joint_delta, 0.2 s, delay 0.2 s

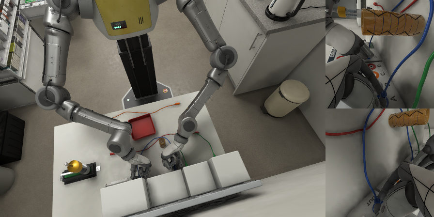R joints 50 35 -69 83 32 -43 -41, 764 -126 928, 72 -30 -63, 1 91 -42, 0, tips 18 38 122, 19 60 123, 7 48 68, -11 47 60. L joints 52 33 -81 75 2 -13 7, 762 39 930, 76 2 -64, -3 100 0, 2, tips 17 -34 122, 20 -55 123, 7 -49 67, -11 -46 60. Torso joints 874. Base. Camera 870 1 1811, -44 7 -90, 25 97 -5

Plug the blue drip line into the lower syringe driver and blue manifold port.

R507493497478514512488500t504535481i507471479r500500500 L526491474480538495511498t504465481i507530475m500500500r500500501 B500500500
